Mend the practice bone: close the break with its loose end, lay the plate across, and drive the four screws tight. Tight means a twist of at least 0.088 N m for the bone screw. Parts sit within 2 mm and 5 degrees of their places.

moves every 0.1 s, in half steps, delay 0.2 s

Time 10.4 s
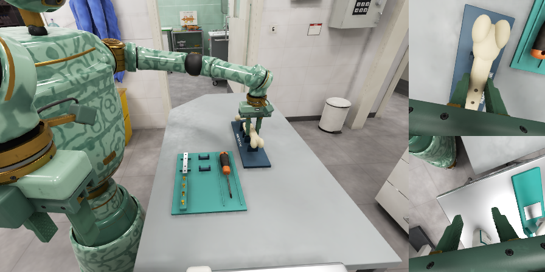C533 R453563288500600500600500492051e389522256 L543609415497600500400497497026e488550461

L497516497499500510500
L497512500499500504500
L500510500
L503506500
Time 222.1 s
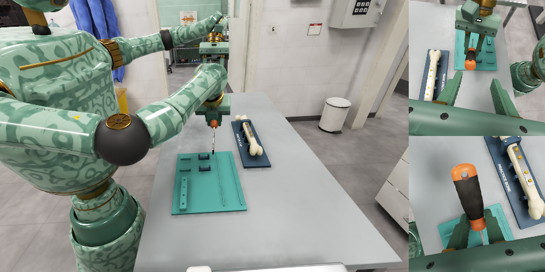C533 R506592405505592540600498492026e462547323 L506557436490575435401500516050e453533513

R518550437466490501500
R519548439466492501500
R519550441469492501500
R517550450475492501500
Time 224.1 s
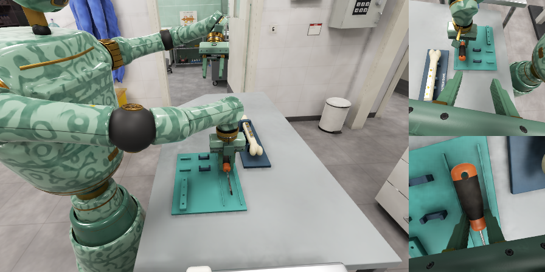C533 R515620382500600500600500505026e463549334 L506557436490575435401500516050e453533513

hold
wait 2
R500502500
R500504500
R499506501
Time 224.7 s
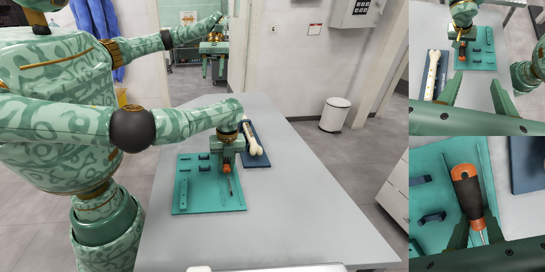C533 R515620382500600500600500505026e462550334 L506557436490575435401500516050e453533513

R497506500
R499506499
R499504499
R500498500
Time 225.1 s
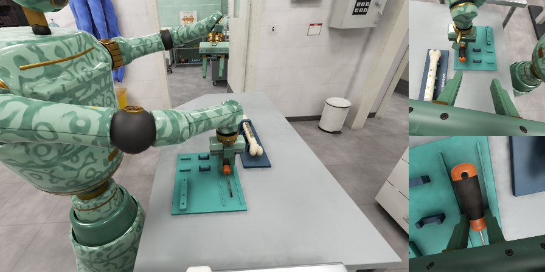C533 R514622383500600500600500505026e462551334 L506557436490575435401500516050e453533513

hold
hold
hold
hold
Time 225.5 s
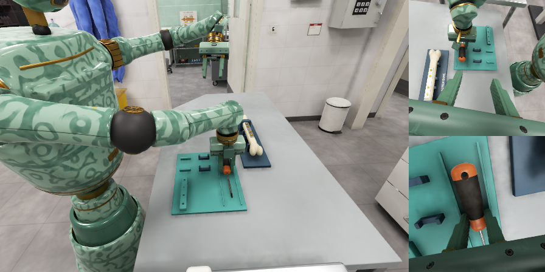C533 R515622383500600500600500505026e462551335 L506557436490575435401500516050e453533513

hold
R499500499500500500510
R499498499500500500505
hold
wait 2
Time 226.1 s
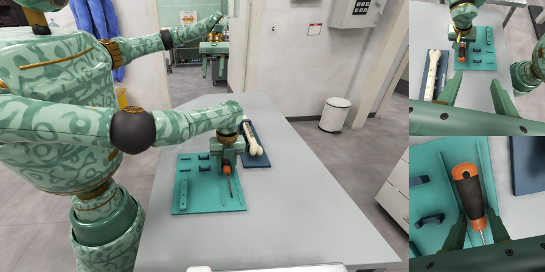C533 R515622382500600500600500505031e462551334 L506557436490575435401500516050e453533513

R500486500
R500470500500500500539
R497460500
R493456502
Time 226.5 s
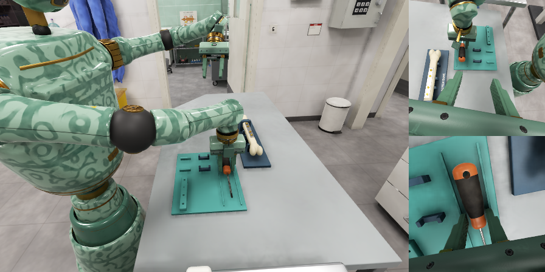C533 R515619382500600500600500505031e463549334 L506557436490575435401500516050e453533513

R482446502
R469432504
R458422507
R455420507
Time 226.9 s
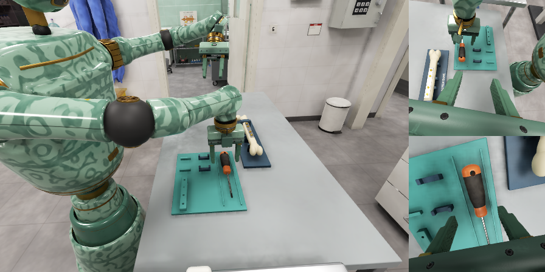C533 R511607383501600500600499505070e463541329 L506557436490575435401500516050e453533513

R461432507
R470450505501502501500
R482472502
hold
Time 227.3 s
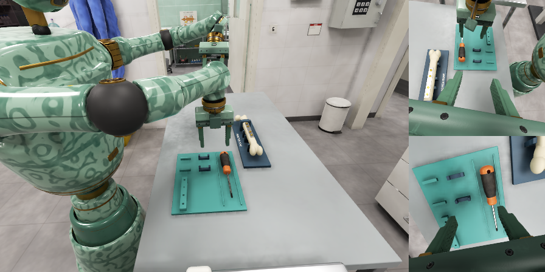C533 R503593384501600500600499505070e463532324 L506557436490575435401500516050e453533513

hold
hold
hold
hold
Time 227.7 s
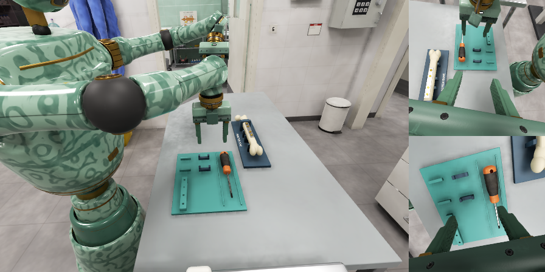C533 R502592384500600500600500504070e463532323 L506557436490575435401500516050e453533513

hold
hold
hold
hold
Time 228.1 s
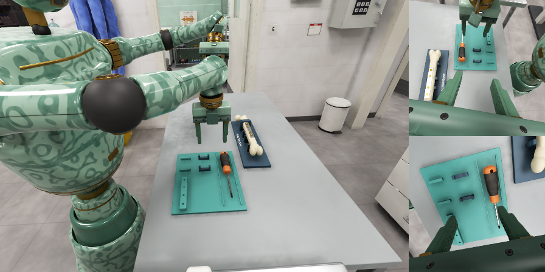C533 R502592384500600500600500504070e463532323 L506557436490575435401500516050e453533513

hold
hold
hold
hold
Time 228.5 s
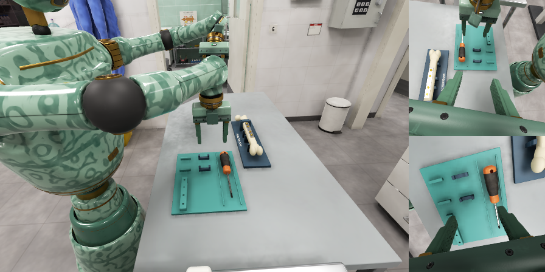C533 R502592384500600500600500504070e463532323 L506557436490575435401500516050e453533513

done
